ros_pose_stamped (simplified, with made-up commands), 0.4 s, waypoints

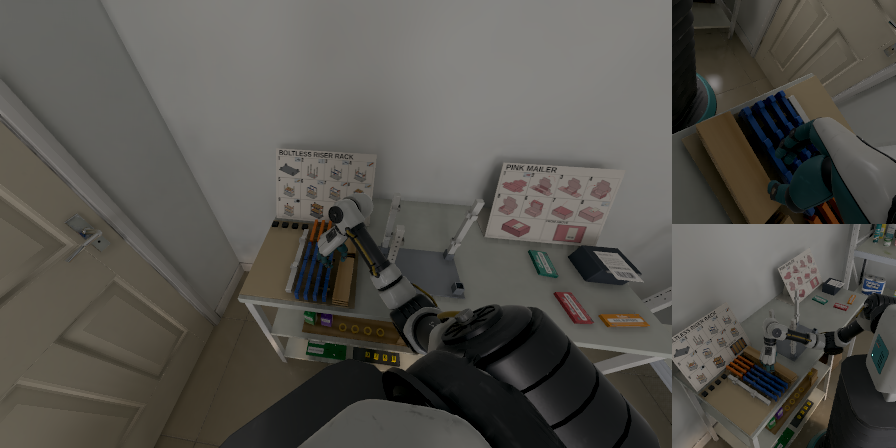R 429 -278 93, -4 -20 -98, 28 94 -20, 29, tips 15 25 125, 23 69 126, 6 69 126, -10 41 66, -22 39 59. Base. Camera 60 -48 711, 60 -37 -71, -53 -85 0
pose: {position: {x: 0.4289, y: -0.2784, z: 0.0934}, orientation: {x: -0.141, y: -0.985, z: 0.101, w: 0.007}}
gripper: {position: 0.0290}
thumb: {thumb_x: 0.0151, thumb_y: 0.0248, thumb_z: 0.1246}
index: {index_x: 0.0234, index_y: 0.0686, index_z: 0.1258}
middle: {middle_x: 0.0063, middle_y: 0.0690, middle_z: 0.1255}
ring: {ring_x: -0.0098, ring_y: 0.0405, ring_z: 0.0657}
little: {little_x: -0.0215, little_y: 0.0389, little_z: 0.0594}
base: {forward: 0.0000, left: 0.0000, turn_left: 0.000}

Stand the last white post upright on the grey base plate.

pose: {position: {x: 0.5699, y: -0.2079, z: 0.0835}, orientation: {x: -0.328, y: -0.941, z: -0.021, w: 0.077}}
gripper: {position: 0.0292}
thumb: {thumb_x: 0.0152, thumb_y: 0.0249, thumb_z: 0.1246}
middle: {middle_x: 0.0063, middle_y: 0.0691, middle_z: 0.1255}
ring: {ring_x: -0.0098, ring_y: 0.0403, ring_z: 0.0651}
little: {little_x: -0.0213, little_y: 0.0389, little_z: 0.0594}
base: {forward: -0.0001, left: 0.0000, turn_left: 0.000}
